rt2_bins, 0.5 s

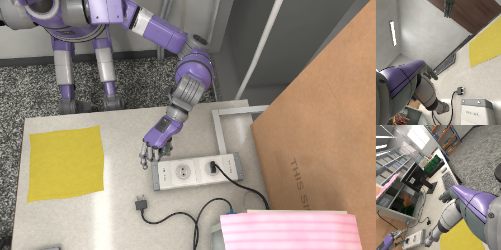R 544 -129 271, 14 96 -25, 94 -21 -26, 96, tips 15 -12 123, 21 106 124, 4 106 125, -13 107 122. L 605 296 164, 52 -6 -85, -47 81 -35, 48, tips 15 -4 124, 15 -89 125, 6 -44 74, -10 -40 66. Camera 852 292 958, -39 13 -91, 14 99 8

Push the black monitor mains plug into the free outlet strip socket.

0 128 128 128 128 128 128 0 128 128 128 128 128 128 128 128 128 128 128 128 149 97 102 176 127 73 128 128 128 128 128 128 128 128 128 128 128 128 128
